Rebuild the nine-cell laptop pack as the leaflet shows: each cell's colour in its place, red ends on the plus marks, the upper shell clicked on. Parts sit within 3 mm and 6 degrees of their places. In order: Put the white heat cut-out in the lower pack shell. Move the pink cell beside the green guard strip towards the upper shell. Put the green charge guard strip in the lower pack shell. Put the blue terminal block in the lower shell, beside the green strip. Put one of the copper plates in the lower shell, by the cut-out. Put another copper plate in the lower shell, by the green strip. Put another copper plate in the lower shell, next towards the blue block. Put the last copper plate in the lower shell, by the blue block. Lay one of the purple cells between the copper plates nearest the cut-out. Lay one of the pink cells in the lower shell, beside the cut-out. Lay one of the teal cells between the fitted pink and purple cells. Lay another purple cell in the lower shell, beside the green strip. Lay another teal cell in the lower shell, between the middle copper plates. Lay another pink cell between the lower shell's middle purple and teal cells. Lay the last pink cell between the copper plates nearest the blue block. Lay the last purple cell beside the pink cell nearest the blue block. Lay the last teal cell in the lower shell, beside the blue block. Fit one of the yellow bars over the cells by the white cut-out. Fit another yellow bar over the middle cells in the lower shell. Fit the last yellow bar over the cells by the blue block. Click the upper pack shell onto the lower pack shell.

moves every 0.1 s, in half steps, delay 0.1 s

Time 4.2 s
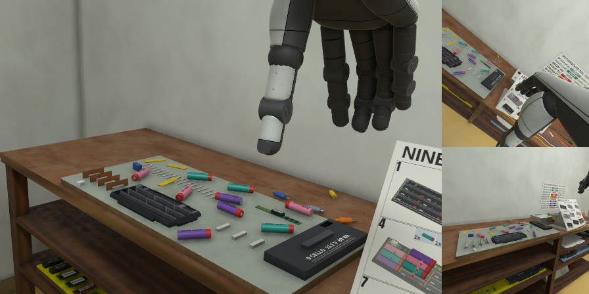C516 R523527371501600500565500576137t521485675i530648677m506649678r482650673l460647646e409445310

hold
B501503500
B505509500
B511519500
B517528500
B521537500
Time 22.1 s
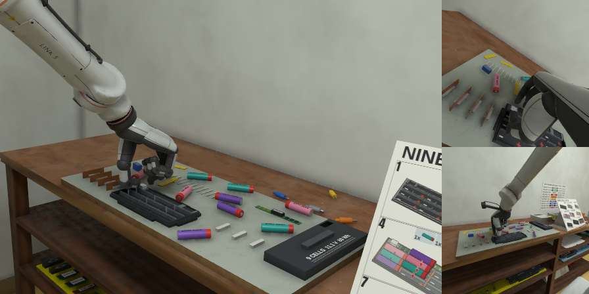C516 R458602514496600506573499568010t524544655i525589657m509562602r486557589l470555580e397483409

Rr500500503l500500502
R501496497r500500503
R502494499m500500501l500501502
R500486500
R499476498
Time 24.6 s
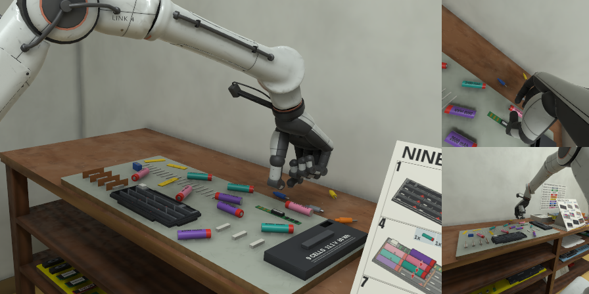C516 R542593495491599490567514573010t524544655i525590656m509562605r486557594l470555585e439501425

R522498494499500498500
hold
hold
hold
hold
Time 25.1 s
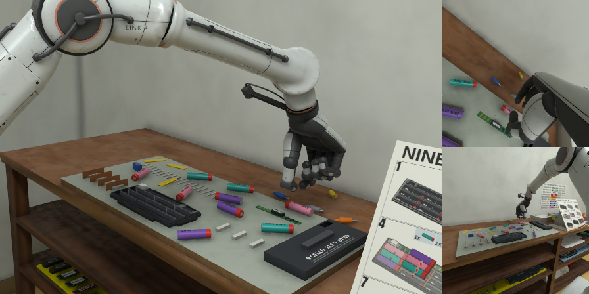C516 R546593494491599489567514573010t524544655i525590656m509562605r486557594l470555585e444505426

hold
R496496502
hold
hold
hold
R499518498
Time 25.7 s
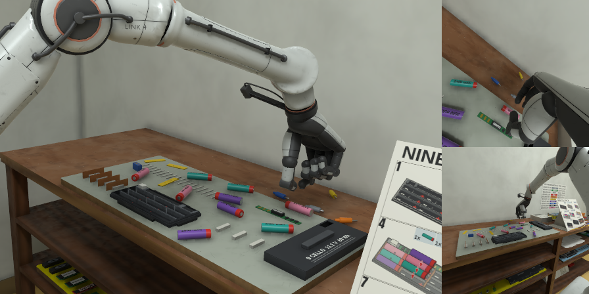C516 R546593495491599489567514573010t524544655i525590656m509562605r486557594l470555585e444505426

R499538498
R498546496
R497538499
R497528499
R497520499
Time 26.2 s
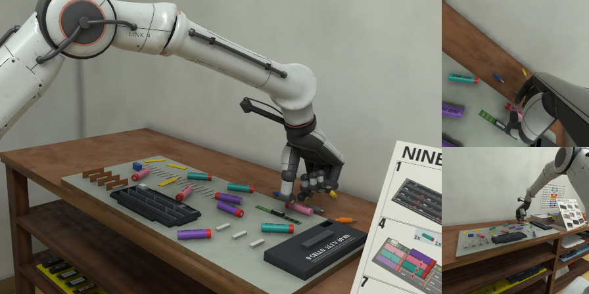C516 R546601494491599489567514573010t524544655i525590656m509562605r486557594l470555585e445506427

hold
hold
hold
hold
Rt500503499i500497500
Rt500505499i500495500
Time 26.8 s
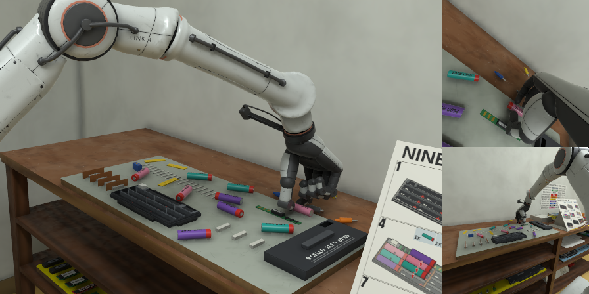C516 R546604494491599489567514573010t524544655i525590656m509562605r486557594l470555585e446507427

hold
Rt500503500i500495500
Ri501495500
Rt500502500i501495500
Rt500499499i500499499
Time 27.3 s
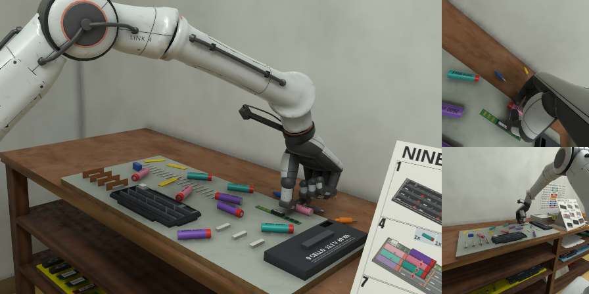C516 R546604494491599489567514573002t524549655i526583657m509562605r486557594l470555585e446507427

Rt500503498i500497498m500500498r500500497l501500498
R499500498t501507497i501494496m500500495r500500496l501501496
Rt501508496i501493496r500500496
R499498498t501509496i501491496m500500495r500500496l501501496
R497490499m500500496r500500496l501501497
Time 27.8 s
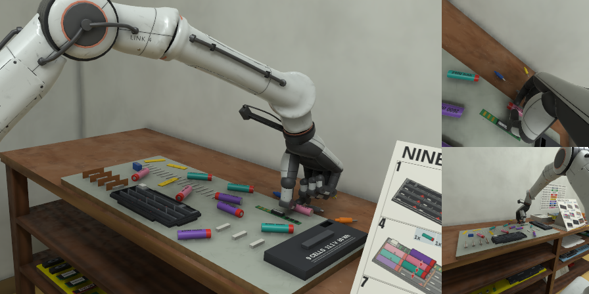C516 R546604494491599489567514573002t524549654i526582656m509562600r486557590l470556581e446507427

R498478501m500500496r500500496l501501497
R500462500m500500496r500501496l500501497
R499452498m500500496r500501496l500500497
R503454492m500500496r500501496l500501497
R506464486m500500496r499501496l500501497
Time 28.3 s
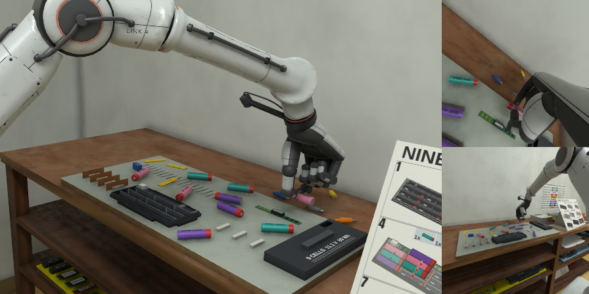C516 R546596494491599490567514573002t524549654i526582657m509562594r486558584l470558576e444505426

R515484471
R519502462m500501497r499502498l500501498
R516516468
R507520483
R501514493m500501500r500502499
